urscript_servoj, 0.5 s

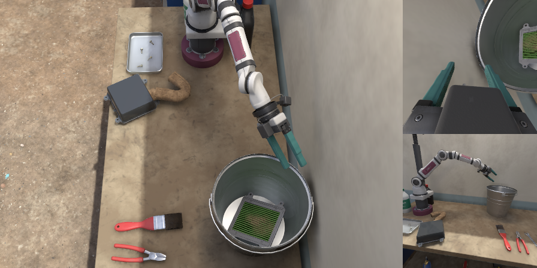R joints -14 40 64 35 27 21, 657 233 345, 74 46 -50, -29 -45 -84, 61. Camera 1143 -10 1437, -47 0 -88, 2 100 -1
servoj([-0.2490, 0.6897, 1.1168, 0.6148, 0.4668, 0.3744])
rq_move(61)

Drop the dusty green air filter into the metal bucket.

servoj([-0.2528, 0.5915, 1.1239, 0.4608, 0.5498, 0.4971])
rq_move(2)
